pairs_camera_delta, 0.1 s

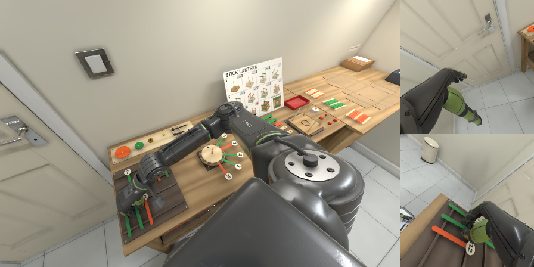R -235 276 540, -5 69 72, -88 32 -36, 5, tips 15 35 124, 24 55 125, 6 56 125, -10 40 59, -21 39 54. L -571 304 78, 0 67 74, 66 56 -51, 96, tips 15 12 123, 21 -106 124, 4 -106 125, -13 -107 122, -28 -104 102. Base. Head -41 48. Camera 606, 0 -67 -74

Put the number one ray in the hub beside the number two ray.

R: position x=+2 y=-18 z=-14 rotation rx=+0.0 ry=+0.0 rz=+0.6 grip=-5 thumb thumb_x=+2 thumb_y=+14 thumb_z=-4 index index_x=-2 index_y=-7 index_z=-3 middle middle_x=+0 middle_y=-6 middle_z=-3 ring ring_x=+0 ring_y=+1 ring_z=-2 little little_x=+0 little_y=+1 little_z=-1 | L: position x=+0 y=+0 z=+0 | base forward=+0 left=+0 turn_left=+0.0
